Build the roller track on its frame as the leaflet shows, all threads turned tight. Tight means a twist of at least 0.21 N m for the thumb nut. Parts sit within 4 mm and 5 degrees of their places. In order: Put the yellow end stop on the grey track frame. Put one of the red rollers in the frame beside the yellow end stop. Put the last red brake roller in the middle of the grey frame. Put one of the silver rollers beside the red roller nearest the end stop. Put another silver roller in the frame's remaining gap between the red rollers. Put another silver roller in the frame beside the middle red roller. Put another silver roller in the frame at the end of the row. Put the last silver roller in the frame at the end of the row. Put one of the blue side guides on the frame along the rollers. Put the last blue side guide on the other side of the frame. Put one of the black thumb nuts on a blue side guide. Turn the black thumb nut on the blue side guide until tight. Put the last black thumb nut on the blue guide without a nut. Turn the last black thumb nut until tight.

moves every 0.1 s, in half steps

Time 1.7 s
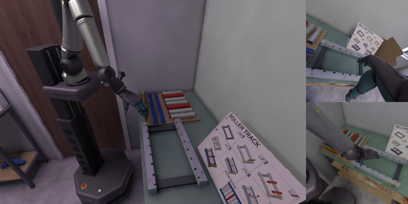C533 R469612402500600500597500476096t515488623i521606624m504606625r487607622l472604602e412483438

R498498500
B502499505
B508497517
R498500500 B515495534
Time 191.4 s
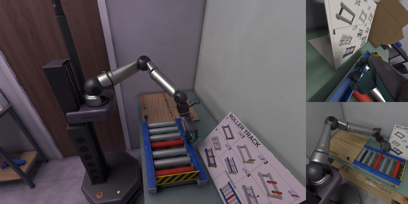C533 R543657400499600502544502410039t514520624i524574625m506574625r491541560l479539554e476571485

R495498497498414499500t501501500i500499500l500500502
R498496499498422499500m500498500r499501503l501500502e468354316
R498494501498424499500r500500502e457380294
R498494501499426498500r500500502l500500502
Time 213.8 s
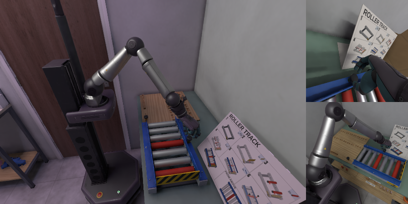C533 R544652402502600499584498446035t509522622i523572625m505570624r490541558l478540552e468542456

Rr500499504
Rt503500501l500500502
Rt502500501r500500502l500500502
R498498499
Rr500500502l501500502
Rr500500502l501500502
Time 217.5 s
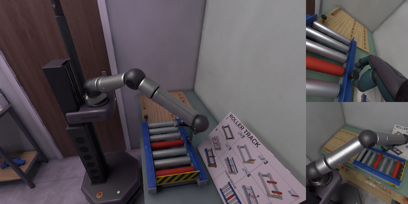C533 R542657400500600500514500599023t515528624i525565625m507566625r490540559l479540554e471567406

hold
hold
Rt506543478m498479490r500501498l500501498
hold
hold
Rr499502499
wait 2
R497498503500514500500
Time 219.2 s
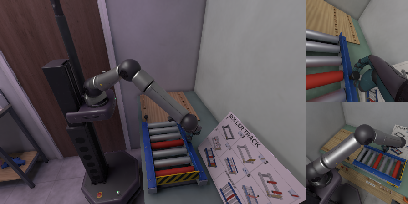C533 R542657400500600500550500586022t507529624i525563625m507567625r490543555l478542551e467557407

hold
Rt519543478
hold
R498498501500500500500
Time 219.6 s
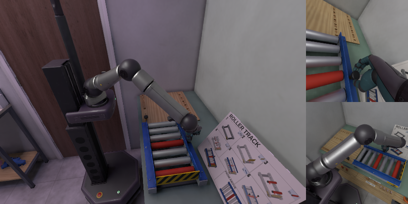C533 R542657400500600500551500586022t508528624i525564625m506567625r490543555l478542551e466556407

Rt519543477i496480492
hold
Rt520543477
Rt514528490i497488496m499486495
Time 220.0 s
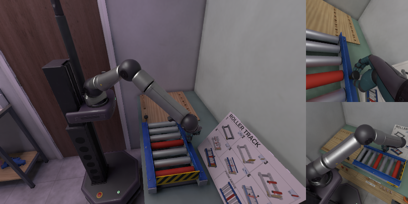C533 R542657400500600500550500587022t509529624i525564625m506567625r490543555l478542551e467556407

R501498502500504500500t502505499i499498499m500497499
R502498501499506498500t500498500i500502500m500502500
R502498501t500497500i500504500m500504500
Rt502491500i500508500m500508500r500499501l500499501
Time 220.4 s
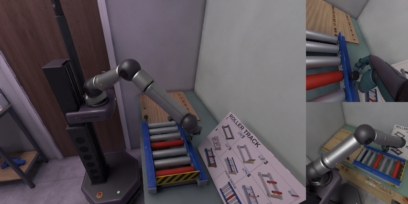C533 R542657400500600500552500586030t508525624i525568625m506570625r490543556l478541551e466556407

Rt505490500i499510500r500499502
Rt505494500i499505500m501503500r500498506l500499504
Rt504499500r500499504
Rt502502500r500499506l501499506
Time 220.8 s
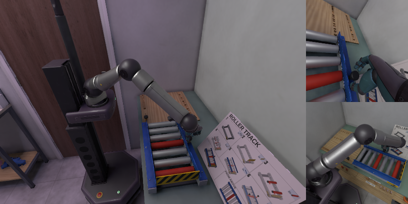C533 R542657400500600500552500585042t514518624i524575625m506575625r490541561l478540555e466556407

Rr500499505l501499504
R499490502r500499504l501499504
R499472502
R491450507t501498500i500502500m500502500r500500501
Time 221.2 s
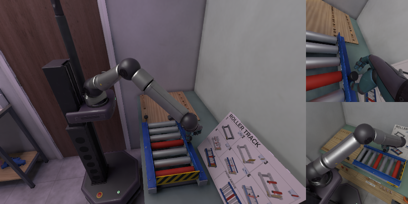C533 R543655400500600500552500585041t514519624i524575625m507575625r490540566l479539559e466555408

R479428521
R458422541500498500500
R434440567
R413466588
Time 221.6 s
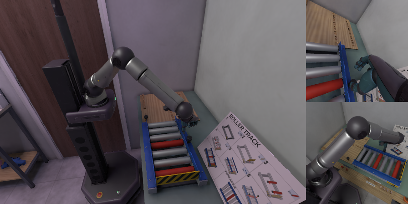C533 R535644407501600500552500586045t515517624i524576625m507577625r490540566l479539560e460544411

R401488597501498502500
R396500601
R396504601500496500500e448438542
R394506601500496500500e448444542
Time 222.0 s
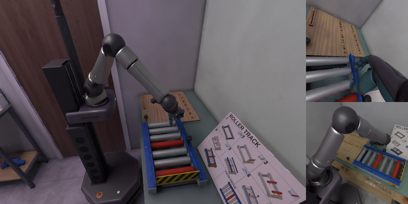C533 R519644424500600500551500586045t515517624i524576625m507577625r490540566l479539560e450532418

R394504603e449448540
R394506603e447454534
R396506601501498502500
R396506601501496502500
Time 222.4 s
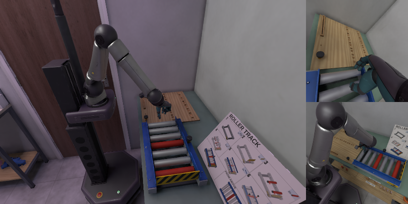C533 R504645439500600500550500587045t515517624i524576625m507577625r490540566l479539560e442524424

R396506601
R396508601
R397516598500498500500
R404532592500498500500
